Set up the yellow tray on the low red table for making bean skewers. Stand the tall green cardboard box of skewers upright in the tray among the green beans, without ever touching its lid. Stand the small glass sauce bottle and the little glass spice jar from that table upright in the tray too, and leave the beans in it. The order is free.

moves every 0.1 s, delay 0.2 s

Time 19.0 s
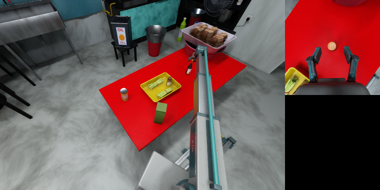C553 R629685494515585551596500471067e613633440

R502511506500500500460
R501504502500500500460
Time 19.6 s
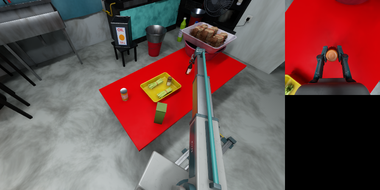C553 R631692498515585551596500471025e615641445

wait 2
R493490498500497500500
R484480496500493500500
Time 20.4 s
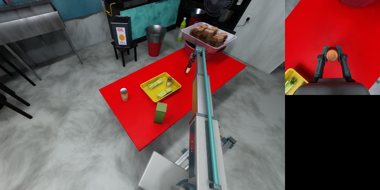C553 R624685496511585552598500479025e612637443

R437478481500488501500
R436480480500488501500
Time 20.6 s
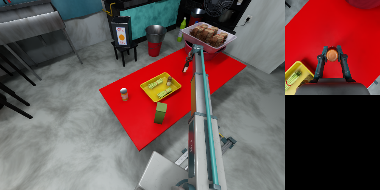C553 R615681493508585552599499486025e606632440

R436483479500488501500
R435486478500488500500
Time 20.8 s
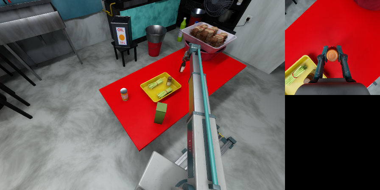C553 R604677490504585553600500493025e599629437

R435488477500487500500
R435490476500487500500
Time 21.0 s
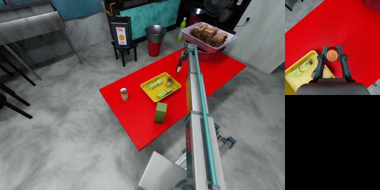C553 R594674487500585553600500500025e591626433

R436492474500486500500
R438494471500486500500
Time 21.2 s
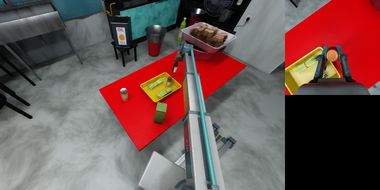C553 R583673483496585553600500507025e583624429

R439496467500486501500
R442497462500486501500
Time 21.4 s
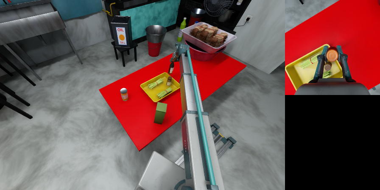C553 R572671479492585552599500515025e575623425

R445499458500486500500
R448499454500486500500
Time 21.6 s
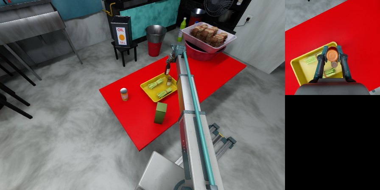C553 R562671473488585552597500523025e568622420

R451499450500487500500
R454499447500487501500
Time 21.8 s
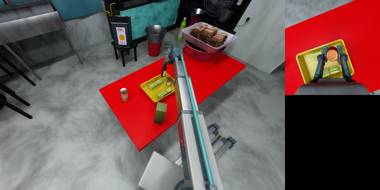C553 R553671466484585551595500531025e562622414

R457499445500488500500
R460500444500488500500
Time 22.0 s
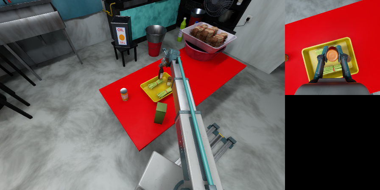C553 R544671458480585549593500538025e557622407

R462501443500487500500
R465503444500487500500
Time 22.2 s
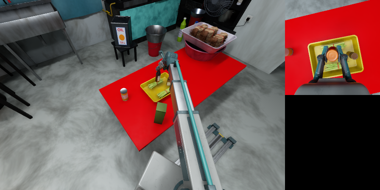C553 R537671449477585548590500544025e552622399

R471507453500487501500
R479509465500489500500
